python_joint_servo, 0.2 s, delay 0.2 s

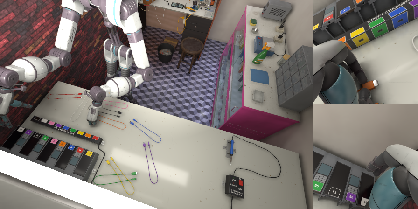R joints 56 -5 -17 77 -1 -90 17, 860 -9 245, 0 0 -100, 100 0 0, 119, tips 21 -14 152, 30 130 154, 6 130 155. L joints 15 24 -11 110 12 -81 35, 613 260 -1, -4 -11 -99, -96 -26 7, 3, tips 24 -40 132, 27 -71 135, 8 -54 92. Torso joints 566. Base. Camera 854 858 1102, -46 -20 -86, -47 88 5
right.servo_j([0.981, -0.084, -0.289, 1.349, -0.019, -1.572, 0.300])
right.gripper.move(0.119)
right.move_thumb(0.021, -0.014, 0.152)
right.move_index(0.030, 0.130, 0.154)
right.move_middle(0.006, 0.130, 0.155)
left.servo_j([0.262, 0.418, -0.199, 1.920, 0.217, -1.407, 0.604])
left.gripper.move(0.003)
left.move_thumb(0.024, -0.040, 0.132)
left.move_index(0.027, -0.071, 0.135)
left.move_middle(0.008, -0.054, 0.092)
torso.move(0.566)
base.move(0.000, 0.000, 0.000)

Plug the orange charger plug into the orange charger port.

right.servo_j([0.982, -0.084, -0.289, 1.348, -0.020, -1.572, 0.300])
left.servo_j([0.261, 0.418, -0.199, 1.919, 0.215, -1.404, 0.604])
left.gripper.move(0.001)
left.move_thumb(0.025, -0.052, 0.128)
left.move_index(0.029, -0.061, 0.129)
left.move_middle(0.009, -0.054, 0.085)
